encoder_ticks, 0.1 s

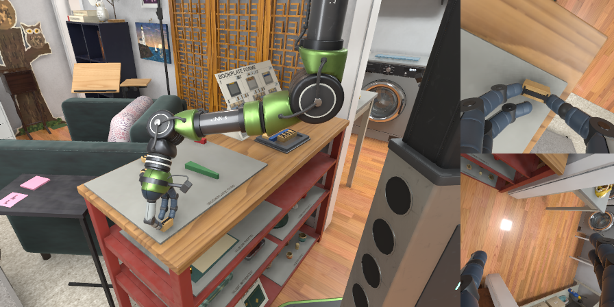R joints 18 -17 125 0 -110 0, 411 -329 222, 59 -19 -78, 75 -24 62, 126, tips 0 -75 146, 12 74 147, -12 74 147. L joints 77 -7 87 -42 -76 -89, 85 561 40, -1 1 -100, -93 37 2, 22, tips 0 20 143, 12 -27 147, -12 -13 143. Torso joints 836. Base. Camera -462 428 527, 87 -7 -48, -8 -100 0
2256,1857,3473,2048,795,2046,126,0,-75,146,12,74,147,-12,74,147,2922,1966,3035,1574,1178,1032,22,0,20,143,12,-27,147,-12,-13,143,836,0,0,2048

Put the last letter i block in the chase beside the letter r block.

2256,1857,3473,2048,795,2045,126,0,-75,146,12,74,147,-12,74,147,2909,1946,3107,1584,1125,1023,9,0,17,143,12,-15,145,-12,-16,145,836,0,0,2048
